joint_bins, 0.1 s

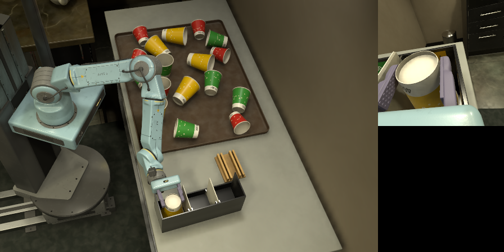R joints -18 67 -49 109 -149 56 6, 633 -290 950, 57 -82 -1, -82 -57 0, 59. Torso joints 524. Base. Camera 831 -904 2335, -12 56 -82, 96 29 5

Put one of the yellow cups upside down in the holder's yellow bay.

129 130 129 127 128 129 129 208 128 128 128 128
